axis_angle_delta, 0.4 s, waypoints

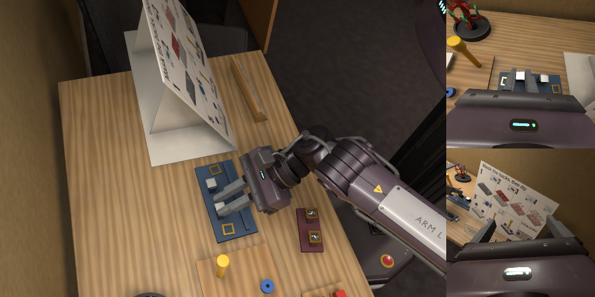R 468 -261 1169, 80 44 -41, 58 -73 36, 110. L 552 220 917, 75 15 -65, 19 -98 0, 18. Base. Camera 626 519 1607, -11 -52 -85, -99 9 7

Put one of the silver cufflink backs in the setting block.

right position: 0.0 0.0 0.0; rotation: -0.19 -0.98 0.00 0.1
left position: -1.5 -0.8 3.2; rotation: -0.83 -0.13 0.54 0.1; gripper: 1.5
base: 0.0 0.0 0.0
